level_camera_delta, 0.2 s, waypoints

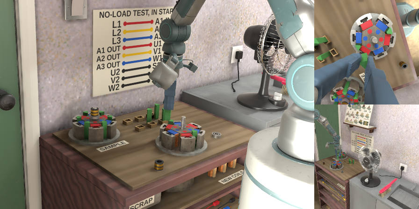R 66 458 1275, -1 100 -1, -2 -1 -100, 14. Camera 604, 2 34 94, 100 -6 0

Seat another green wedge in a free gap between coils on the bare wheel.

R521509461498520500486
